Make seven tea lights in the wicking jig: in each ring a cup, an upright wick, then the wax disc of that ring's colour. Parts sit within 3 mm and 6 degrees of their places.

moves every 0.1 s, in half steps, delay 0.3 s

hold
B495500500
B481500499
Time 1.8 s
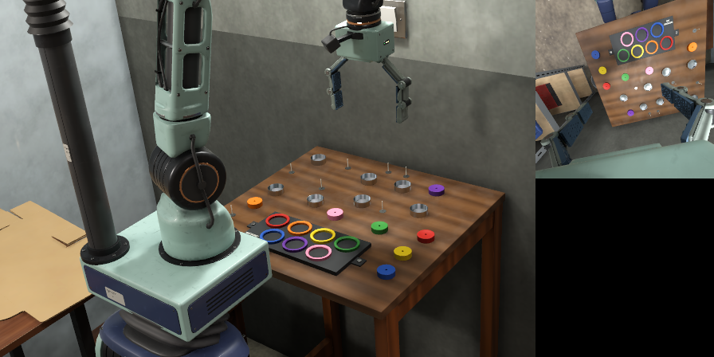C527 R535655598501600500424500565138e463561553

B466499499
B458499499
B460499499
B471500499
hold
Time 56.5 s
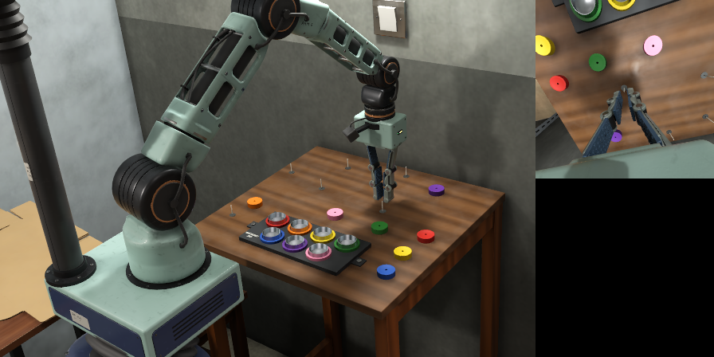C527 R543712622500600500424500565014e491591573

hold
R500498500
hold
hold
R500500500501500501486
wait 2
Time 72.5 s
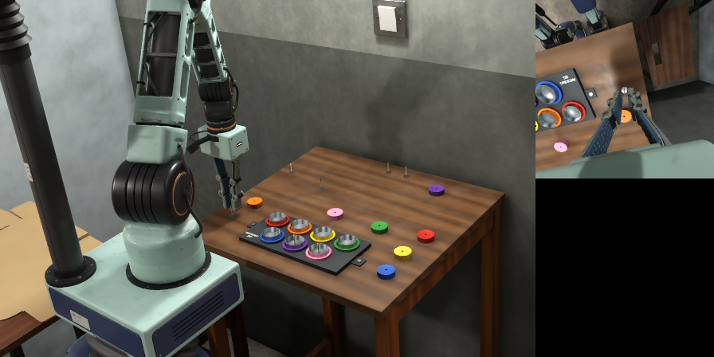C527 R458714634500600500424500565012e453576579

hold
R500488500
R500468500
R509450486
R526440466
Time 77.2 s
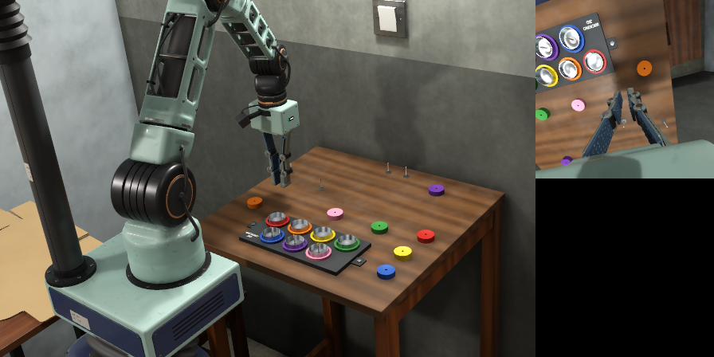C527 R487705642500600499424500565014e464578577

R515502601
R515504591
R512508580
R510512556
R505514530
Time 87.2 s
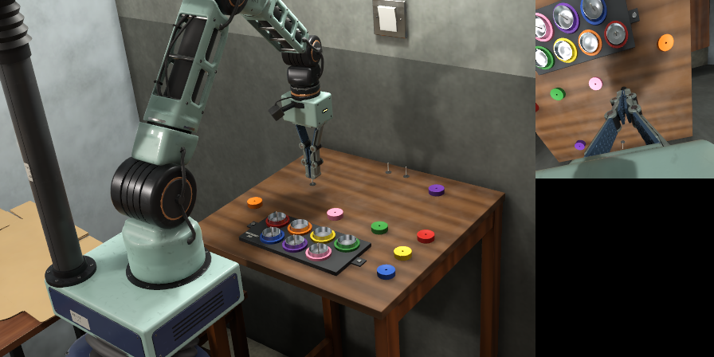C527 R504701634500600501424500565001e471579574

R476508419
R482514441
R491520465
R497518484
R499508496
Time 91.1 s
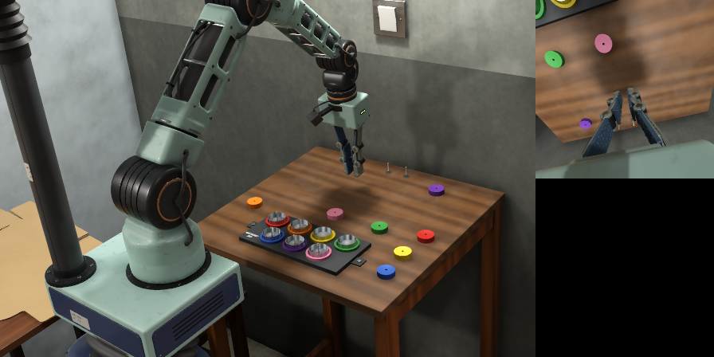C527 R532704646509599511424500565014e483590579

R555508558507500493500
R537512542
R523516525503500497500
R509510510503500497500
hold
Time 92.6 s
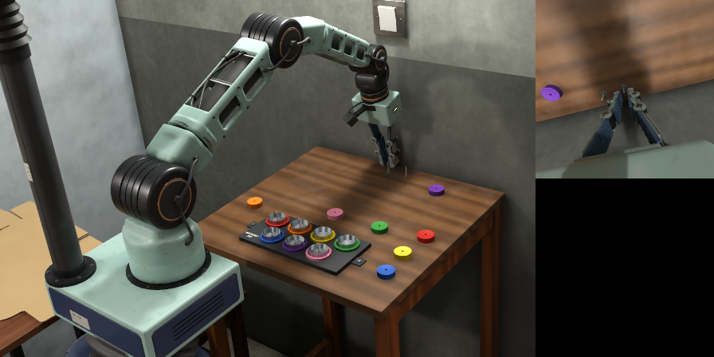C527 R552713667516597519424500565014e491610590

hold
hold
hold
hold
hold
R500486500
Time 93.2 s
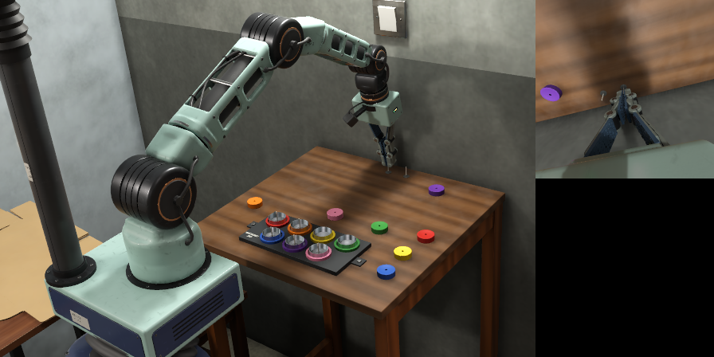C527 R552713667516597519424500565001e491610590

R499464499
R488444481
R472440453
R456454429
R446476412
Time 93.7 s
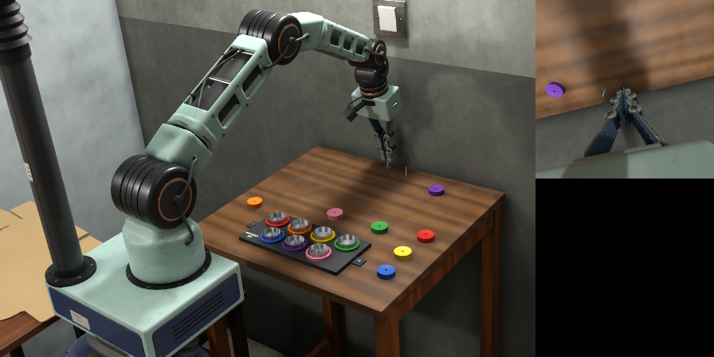C527 R551706665516597519424500565001e490605588

R442494407
R442500405
R440500403
R440500403
R442502407
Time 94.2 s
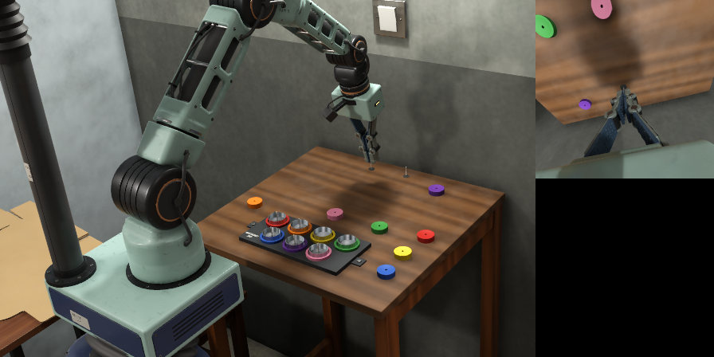C527 R538700645516597519424500565001e482586576

R439502404
R440500403
R442500407
R444506410
R452510419
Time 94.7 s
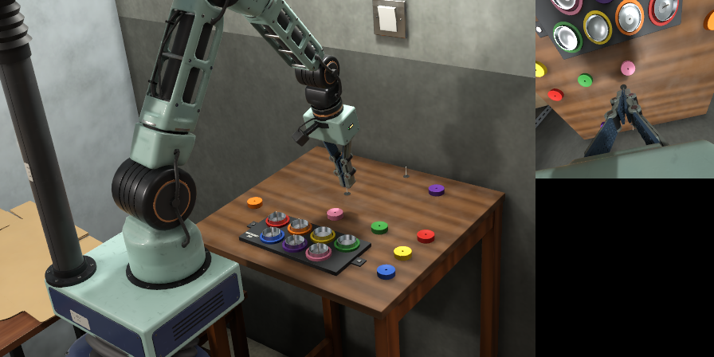C527 R520700616516597519424500565001e468569557

R463516437
R475520463
R488518481
R497510494
hold
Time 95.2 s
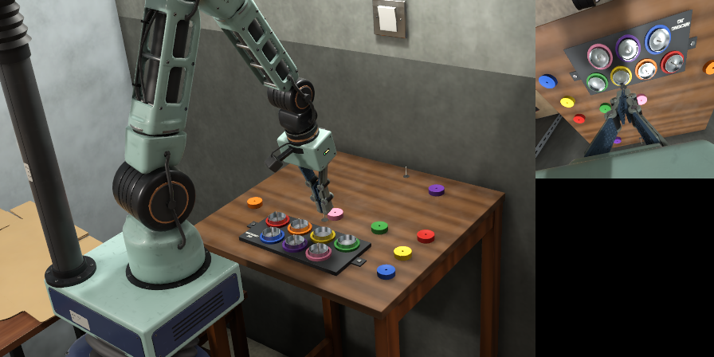C527 R508703597516597519424500565001e461565547

hold
hold
hold
R500510500
R499522501
R499526501
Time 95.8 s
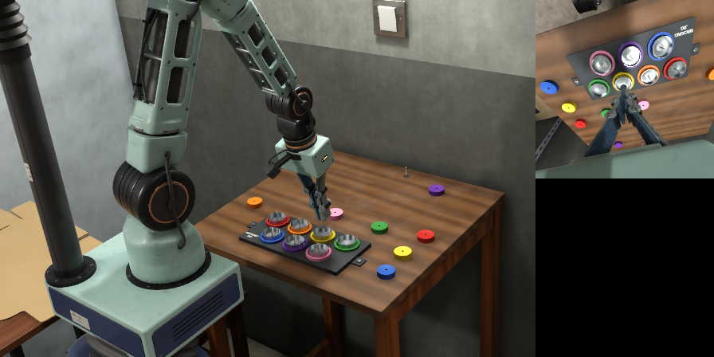C527 R508705596516597518424500565001e462565548

R500522500
R500516500
R500512500
hold
hold
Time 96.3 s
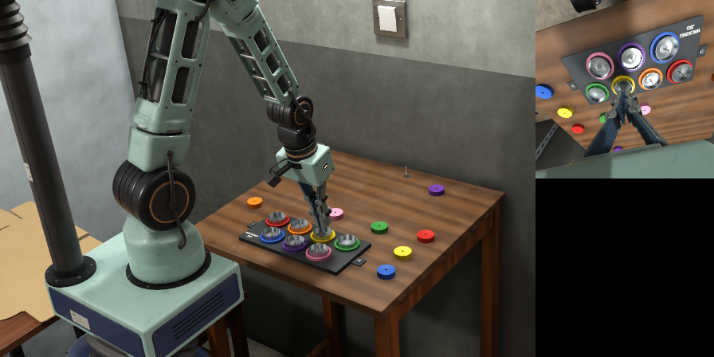C527 R507710596516597518424500565001e465567551

R500502500500500500510
R500502500500500500508
hold
hold
hold
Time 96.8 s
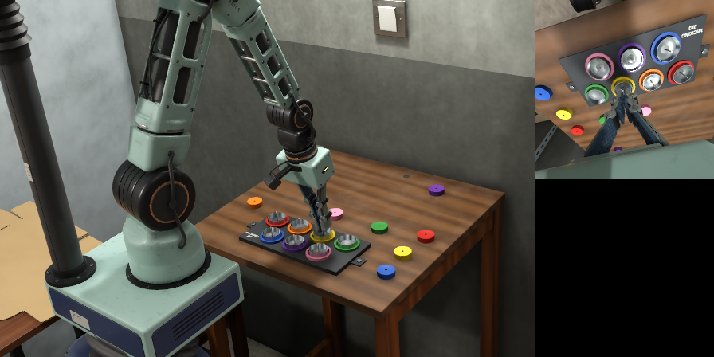C527 R507711596516597519424500565008e466567552

hold
R501478501
R508458509
R532462536
R556480566501500499500
R569494580
R568498579501500499500
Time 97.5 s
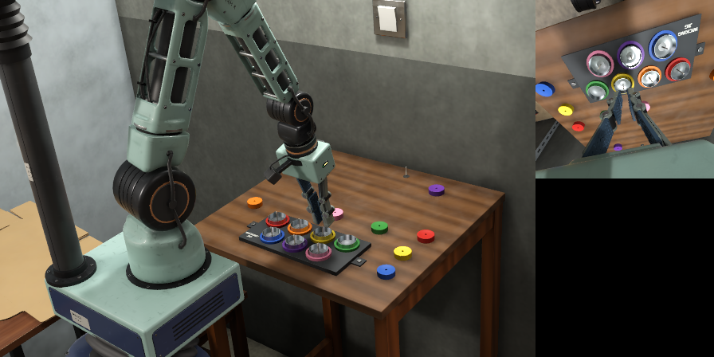C527 R508707597516597519424500565014e463566550

R568500582e549534540
R568500582503500497500
R569500580
R568500582503500497500
R569500583503500497500
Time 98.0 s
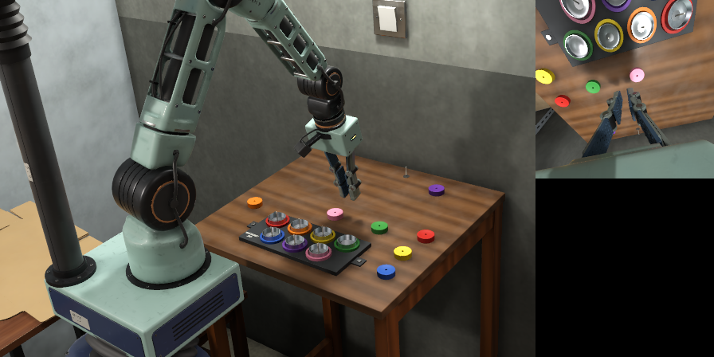C527 R525704618516597519424500565014e473573559

R570502582503500497500
R569500580
R569500580503500497500
R562504573
R553508563504500496500
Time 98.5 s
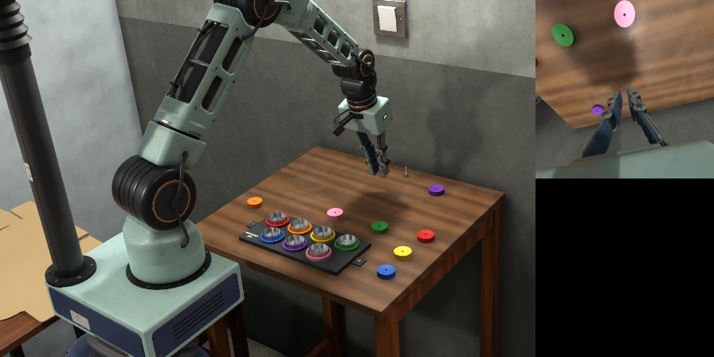C527 R544704640517596520424500565014e485586572

R537512545
R523514525
R511508512
hold
hold
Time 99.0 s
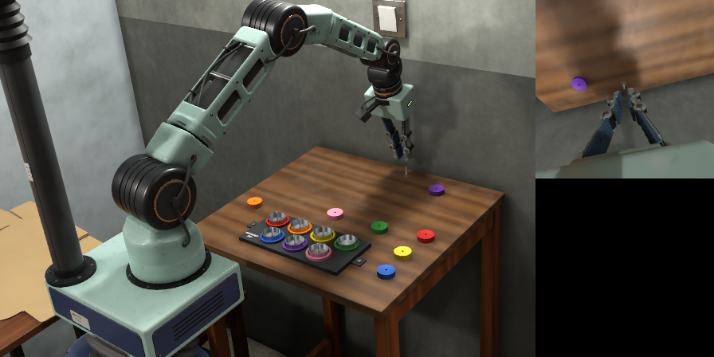C527 R559706657518596522424500565014e494603582

hold
R500516500
R500530500
R500534500
R500524500
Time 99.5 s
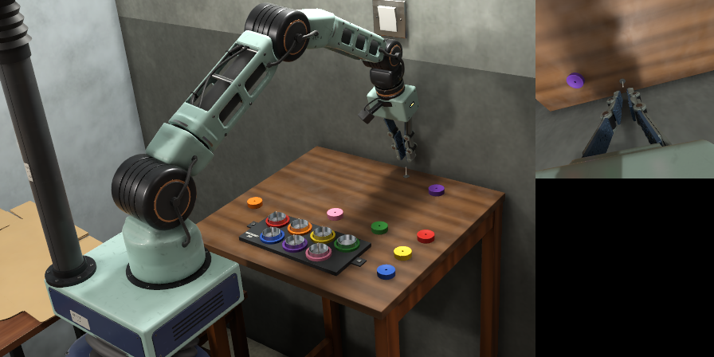C527 R561707659519595523424500565014e495605583

R500512500
hold
hold
hold
R500500500500500500486
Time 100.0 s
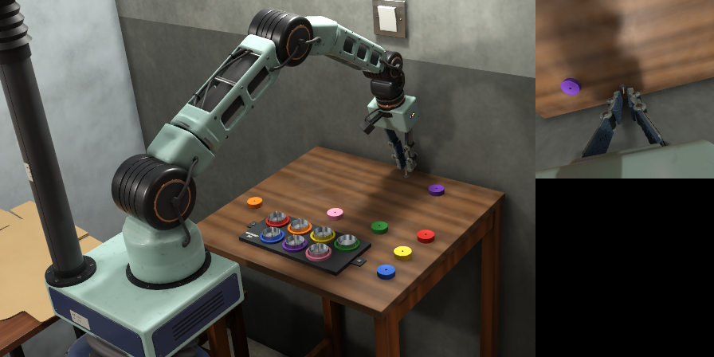C527 R561713659519596523424500565014e496607584

hold
hold
hold
hold
hold
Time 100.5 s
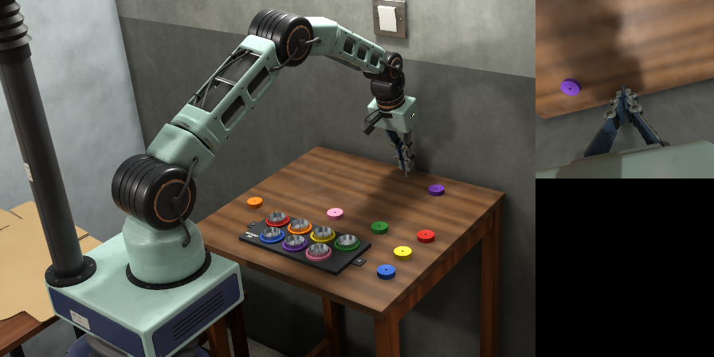C527 R561713659519596523424500565002e496608584

R500488500
R500468500
R492450485
R480440462
R467450439
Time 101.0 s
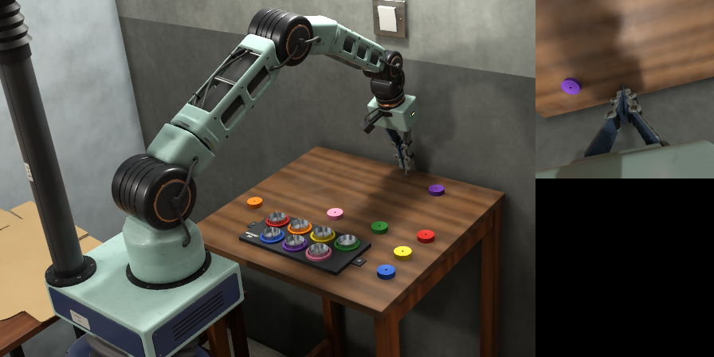C527 R561712659519596523424500565001e495607584

R456474424
R451492415
R450498414
R451500412
R451502412
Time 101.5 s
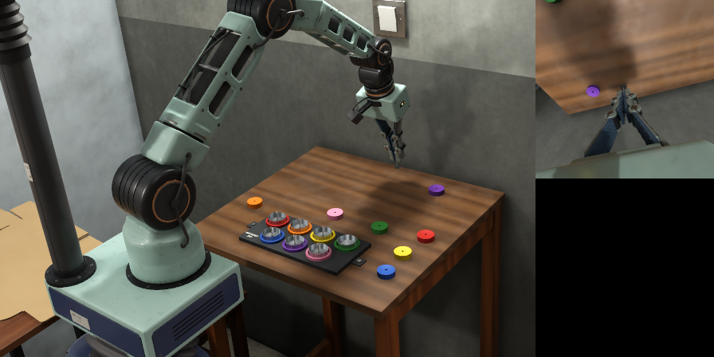C527 R551700642520595523424500565001e487587571

R449500409
R450500414
R450500411
R451500412
R450502414
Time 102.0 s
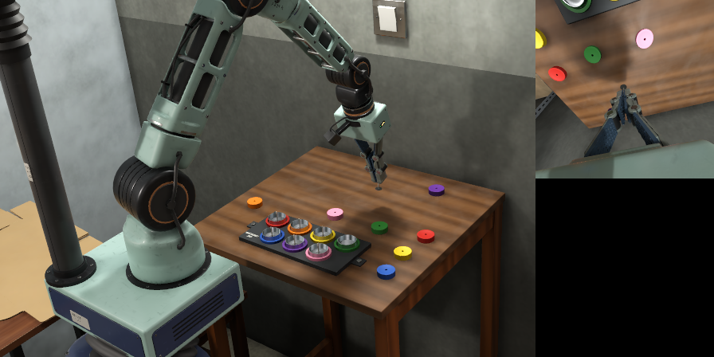C527 R537700618520595523424500565001e478574557

R450502414
R452504417
R459510427
R472516447
R482520468
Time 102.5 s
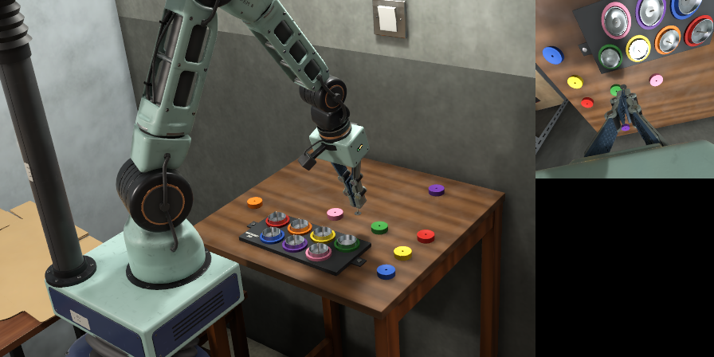C527 R525701596520595523424500565001e470567546

R491516484
hold
R500502500
hold
hold
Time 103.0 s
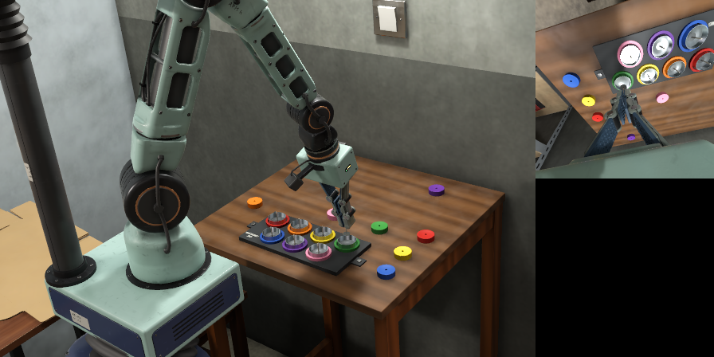C527 R519705586519596523424500565001e467565540

hold
R500512500
R500524500
R501526501
R500520500
R500516500
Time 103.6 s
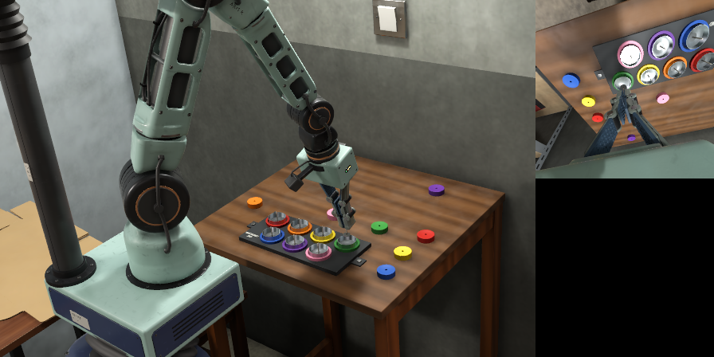C527 R519707586519596522424500565001e469566541

R501512499
hold
R500502500
hold
hold
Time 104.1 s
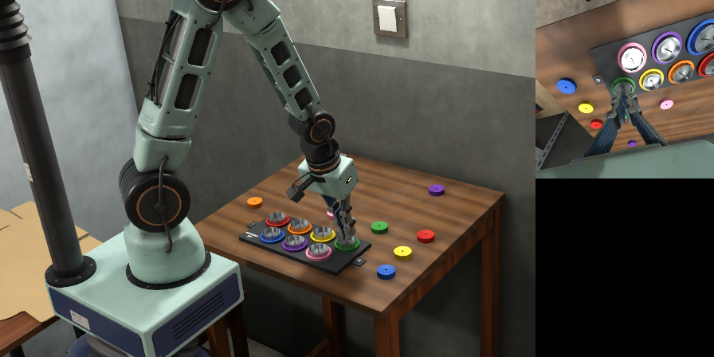C527 R519711586519596522424500565001e473568542

R500502500500500500510
R500502500500500500508
hold
hold
hold
hold
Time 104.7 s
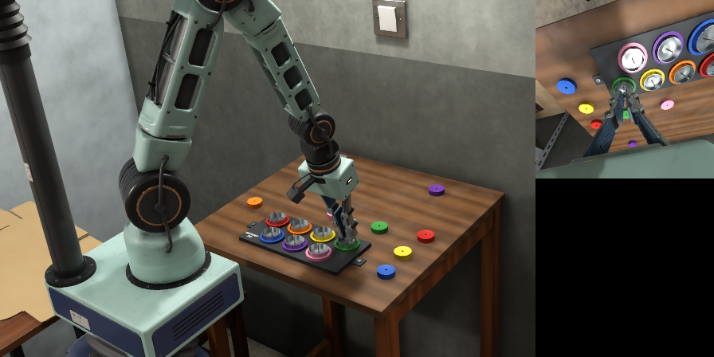C527 R519711586519596522424500565014e473568543

R498478504499500501532
R499460514497500503500
R494464548491500508500e477494523
R490484582484500515500
R490496600481500517500
R488500604481500517500
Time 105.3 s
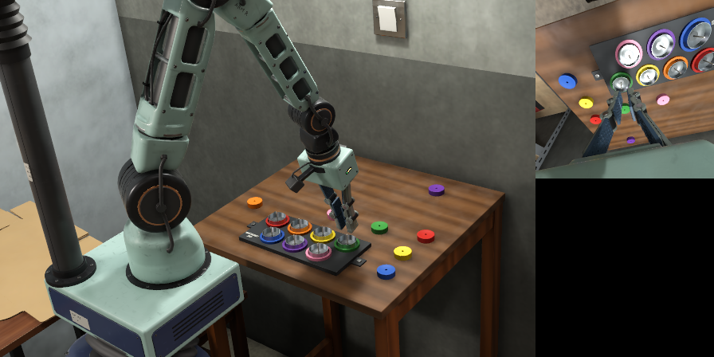C527 R519706588518596521424500565014e469566542

R489508593482500513500
R490514579485500510500
R493520552491500508500
R497522527497500505500
R498514510
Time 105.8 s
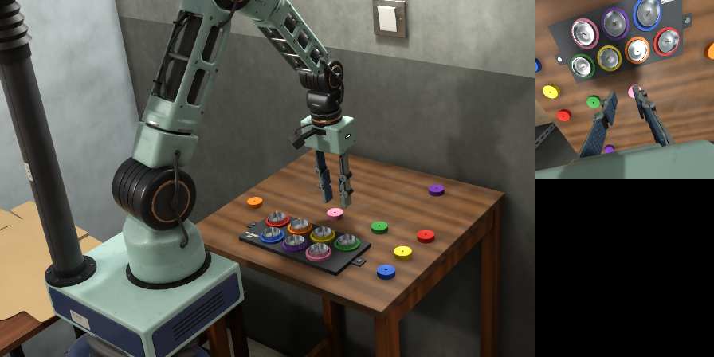C527 R516706614503600503424500565044e474573561

hold
hold
hold
R501516499
R500532500
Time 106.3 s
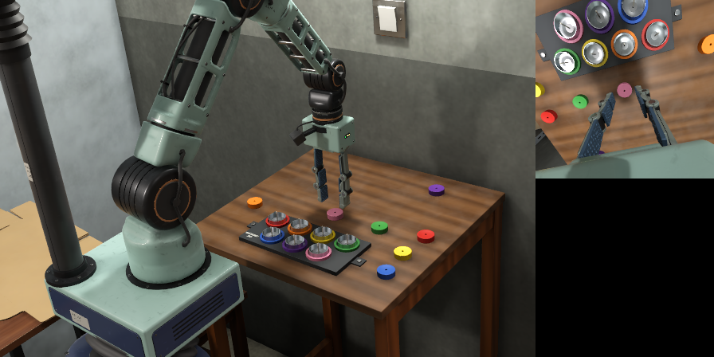C527 R515709620500600500424500565046e478579568

R500536500
R500526500
R500514500
hold
hold
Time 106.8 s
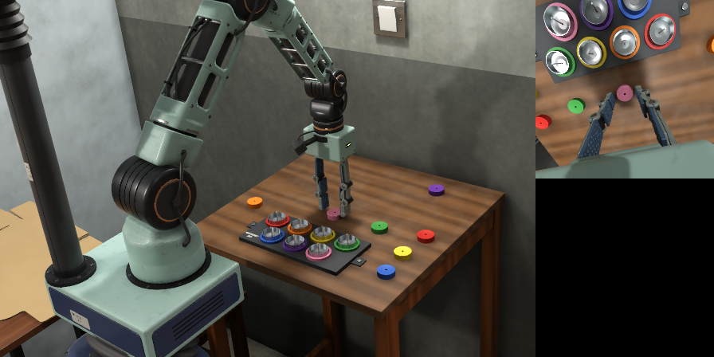C527 R515716620500600501424499565046e480582571

hold
hold
R500500500500500500487
hold
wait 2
R500496500
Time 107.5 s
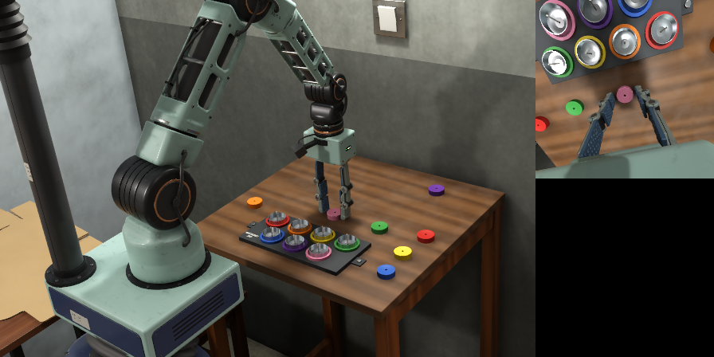C527 R515716620500600501424499565044e480582571

R500478500
R499454496
R494436476
R487432453
R479450425
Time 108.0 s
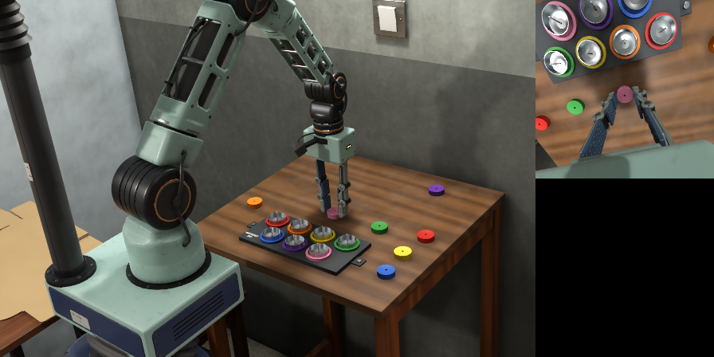C527 R515714620500600501424500565035e480581570

R474478408
R473494404
R473500404
R474502408
R478504421
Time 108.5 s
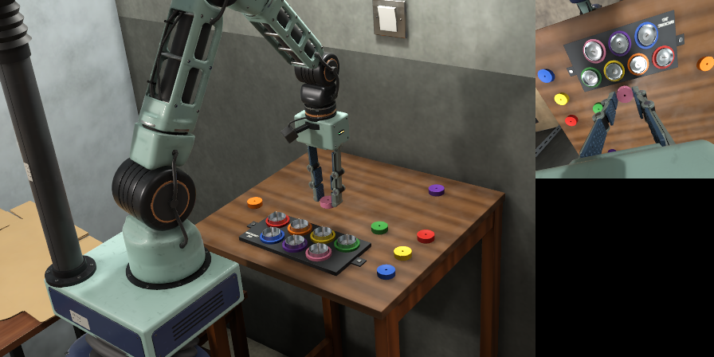C527 R511701604500600501424499565035e469570556

R485506447
R491508465
R495506483
hold
hold
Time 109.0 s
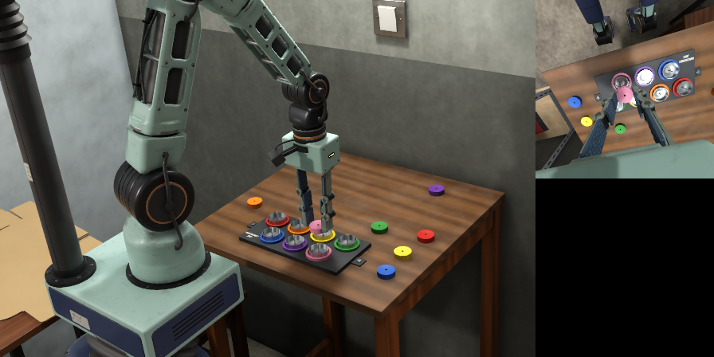C527 R504701582500600501424499565035e461564545

hold
hold
hold
R500514500
R500526500
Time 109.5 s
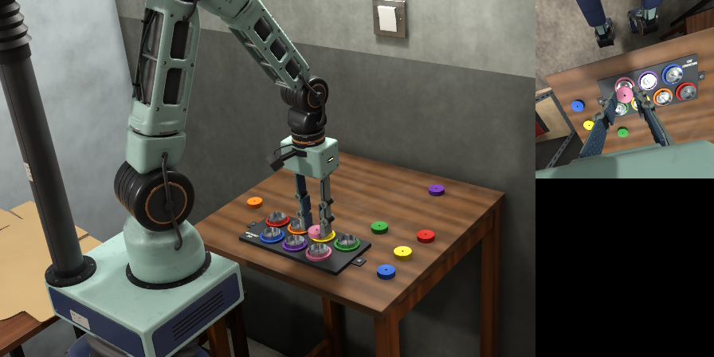C527 R504702580500600501424500565035e461564545

R500530500
R500526500
R499524499
R500520500
R500516500
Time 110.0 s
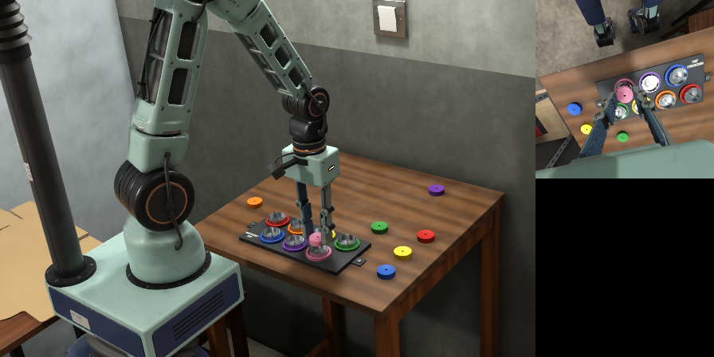C527 R504707580500600500424500565035e465565547

R500512500
hold
R500502500
hold
R500500500
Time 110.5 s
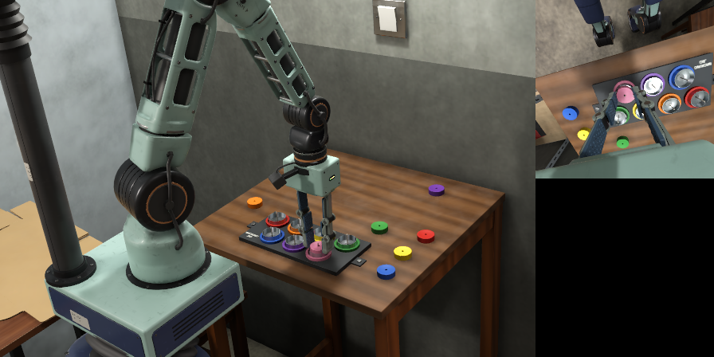C527 R504712580500600501424500565035e469567549

R500500500500500500511
hold
hold
hold
hold
hold
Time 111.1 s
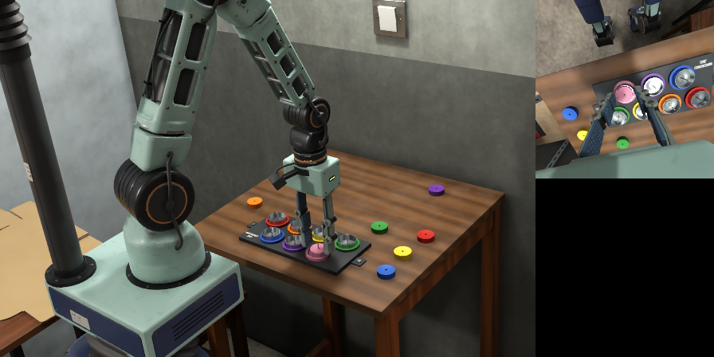C527 R504712580500600501424500565046e469568550

R500478500
R507458505
R534460526
R564476550501500499500
R580490565
R580498565501500499500
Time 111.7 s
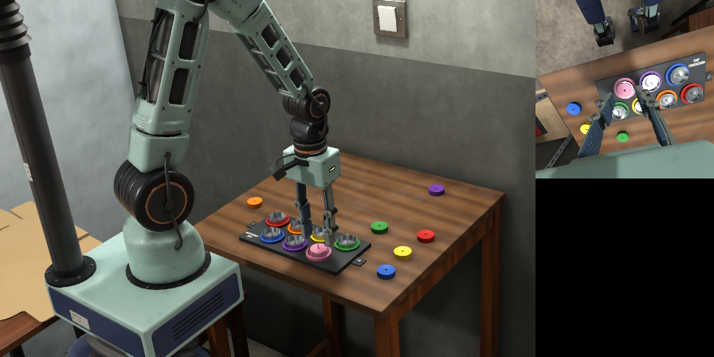C527 R505706581500600501424500565046e466566547

R581500564503500497500
R581500564
R583500566504500496500
R583502566
R581502564
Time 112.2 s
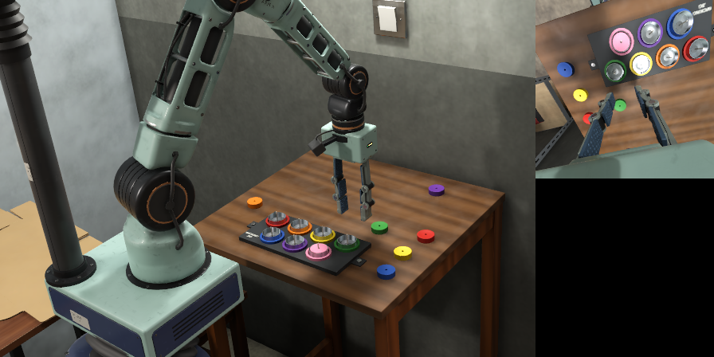C527 R529704600501600502424499565046e479574557

R581502567503500497500
R580500565504500496500
R578500564503500495500
R583500566503500495500
R580504565504500496500
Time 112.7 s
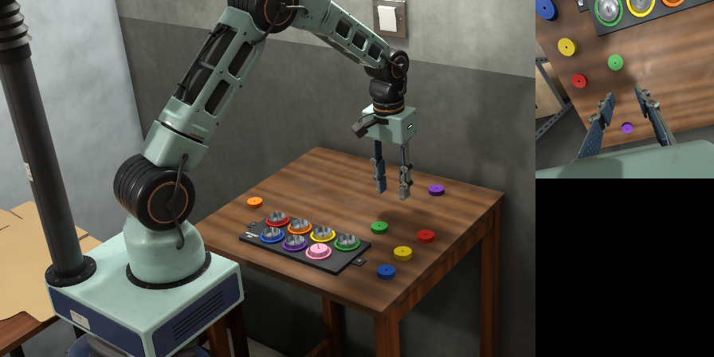C527 R549704616502600504424499565046e490585565

R572508557
R561512547503500497500
R543518534
R522520518
R509512508
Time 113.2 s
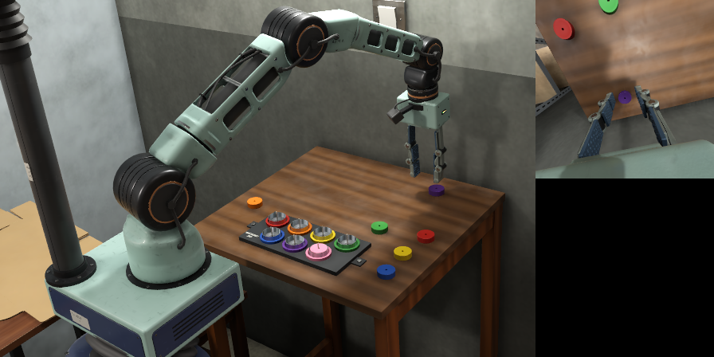C527 R571706633504600506424499565046e503609576

hold
hold
R500500500501500499500
hold
hold
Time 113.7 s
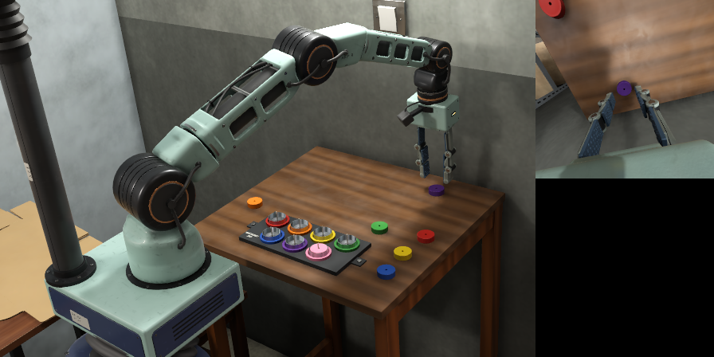C527 R574709635505600506424500565046e505615578

hold
hold
R500516500
R500532500
R500538500
R500528500
